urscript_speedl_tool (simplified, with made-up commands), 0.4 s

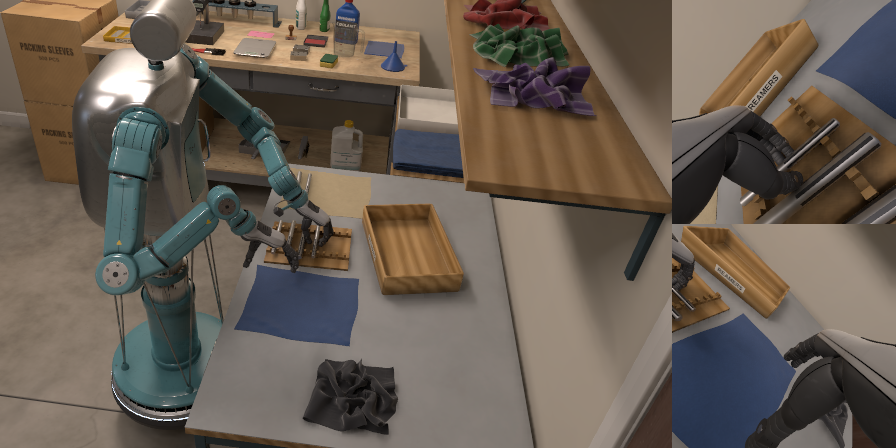R -105 990 1152, 0 100 0, 100 0 2, 96, tips 15 -12 123, 21 106 124, 4 106 125. L 9 1136 1442, 0 100 -1, -100 0 8, 19, tips 15 -30 124, 21 -64 126, 4 -64 125. Base. Camera 1960, 4 59 80, 100 -6 0

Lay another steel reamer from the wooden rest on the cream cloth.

right: speedl(in_tool([0.000, 0.000, 0.000, 0.00, 0.00, 0.00]), a=5)
right: rq_move(0)
right: set_thumb([0.000, 0.000, 0.000])
right: set_index([0.000, 0.000, 0.000])
right: set_middle([0.000, 0.000, 0.000])
left: speedl(in_tool([0.000, 0.000, 0.000, 0.00, 0.00, 0.00]), a=5)
left: rq_move(241)
left: set_thumb([0.000, -0.013, 0.000])
left: set_index([0.000, 0.009, -0.001])
left: set_middle([0.000, 0.011, 0.000])
set_base([0.000, 0.000, 0.000])
